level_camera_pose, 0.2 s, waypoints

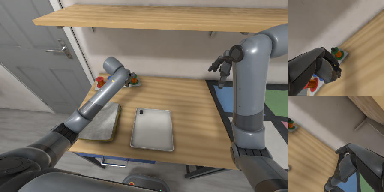R 325 308 384, 0 100 0, 15 0 99, 96, tips 17 -13 122, 29 106 123, 6 107 125, -18 107 121. L -108 478 527, 0 100 0, -14 0 -99, 12, tips 17 -32 123, 25 -61 124, 6 -60 124, -14 -42 57. Base. Head 9 49. Camera 1401, 0 75 66, 100 0 0
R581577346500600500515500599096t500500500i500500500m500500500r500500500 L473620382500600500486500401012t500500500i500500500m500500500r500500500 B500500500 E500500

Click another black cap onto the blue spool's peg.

L450619401500600500485500401000t503473489i499514495m500514493 E501500
